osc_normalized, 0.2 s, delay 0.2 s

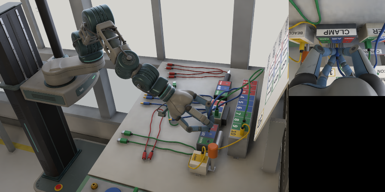R 792 -161 951, 79 2 -61, 43 69 57, 10, tips 0 -16 156, 17 0 157, 0 13 154, -12 0 154. Base. Camera 953 -899 1634, -37 72 -59, 92 38 -12

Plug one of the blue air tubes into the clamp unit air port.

[0.007, 0.001, -0.024, -0.001, 0.010, 0.001, 1.00, 0.000, 0.000, 0.000, 0.000, 0.000, 0.000, 0.000, 0.000, 0.000, 0.000, 0.000, 0.000, 0.000, 0.000, 0.000]
